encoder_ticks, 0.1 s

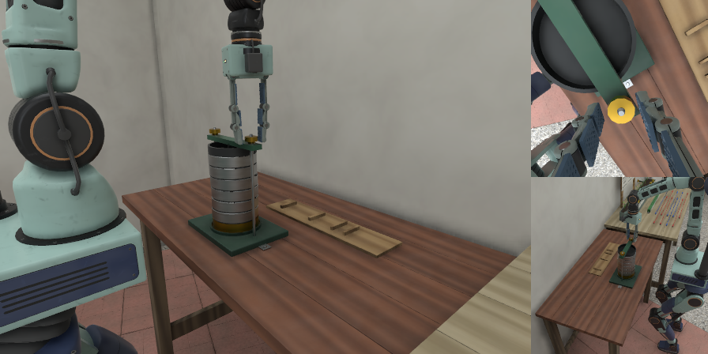R joints -2 1 5 116 0 63 -67, 399 40 267, 1 0 -100, 96 -28 1, 42. Torso joints 320. Base. Camera -24 -561 373, 59 76 -27, 79 -62 -2
2029,2060,2101,3364,2045,2763,1286,42,320,0,0,2048

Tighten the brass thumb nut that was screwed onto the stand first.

2031,2056,2102,3357,2047,2774,1122,42,320,0,0,2048
